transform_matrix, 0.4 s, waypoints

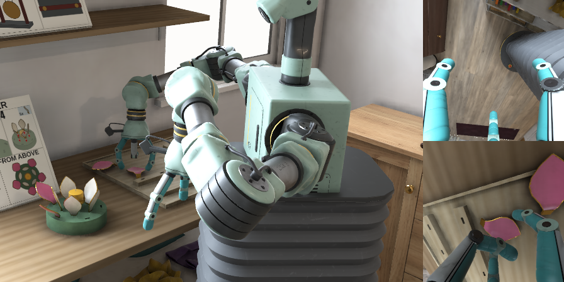R 370 -548 35, 2 22 -98, -9 -97 -22, 65, tips 0 28 103, 40 23 147, -41 23 147. L 272 266 290, 0 0 -100, 0 -100 0, 142, tips 0 82 147, 71 -41 147, -71 -41 147. Base. Camera 371 1390 862, -11 -93 -35, -99 10 6
right matrix: 0.996 -0.091 0.020 0.370 -0.093 -0.971 0.219 -0.548 0.000 -0.220 -0.976 0.035; gripper: 0.065; thumb: 0.000 0.028 0.103; index: 0.040 0.023 0.147; middle: -0.041 0.023 0.147
left matrix: 1.000 0.001 -0.002 0.272 0.001 -1.000 0.000 0.266 -0.002 0.000 -1.000 0.290; gripper: 0.142; thumb: 0.000 0.082 0.147; index: 0.071 -0.041 0.147; middle: -0.071 -0.041 0.147
base: 0.000 0.000 0.000

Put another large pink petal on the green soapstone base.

right matrix: 0.995 -0.083 0.046 0.370 -0.095 -0.883 0.460 -0.550 0.002 -0.462 -0.887 0.053; index: 0.040 0.023 0.146; middle: -0.040 0.023 0.147
left matrix: 1.000 0.001 -0.001 0.272 0.001 -1.000 0.000 0.266 -0.001 0.000 -1.000 0.289
